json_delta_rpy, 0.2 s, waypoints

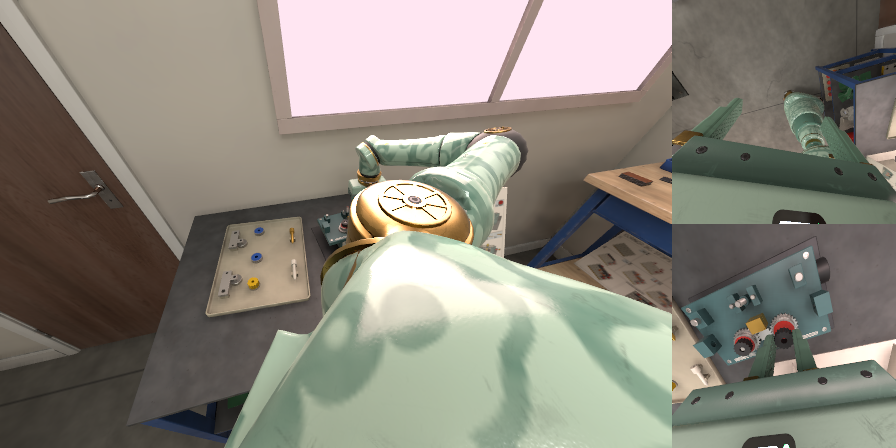R 131 -667 115, 0 -1 -100, -88 -48 0, 25. L 466 334 424, 1 0 -100, 0 -100 0, 110. Base. Head -74 42. Camera 68 -81 592, 20 -71 -67, -96 -27 0

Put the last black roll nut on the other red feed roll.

{"right": {"position": {"x": 0.2, "y": -0.4, "z": -7.4}, "rotation": {"roll": 0.0, "pitch": -0.1, "yaw": 0.0}, "grip": 0.00}, "left": {"position": {"x": 0.1, "y": 0.1, "z": -0.1}}, "base": {"forward": 0.1, "left": 0.0, "turn_left": 0.0}}
